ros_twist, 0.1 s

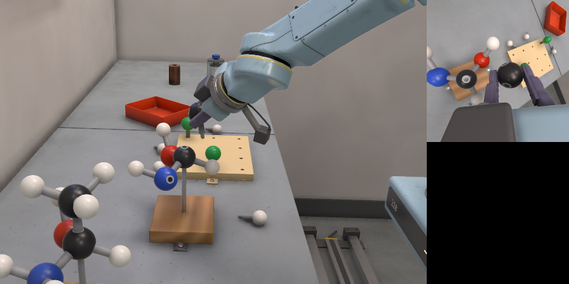R 586 5 189, 54 -51 -67, -24 -86 46, 37. Base. Camera 554 819 475, 0 -93 -37, -100 -1 3

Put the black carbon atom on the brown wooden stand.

twist: {linear: {x: 0.063, y: 0.154, z: 0.052}, angular: {x: 0.05, y: -0.41, z: -0.31}}
gripper: {position: 0.000}
cmd_vel: {linear: {x: 0.000, y: 0.000}, angular: {z: 0.00}}
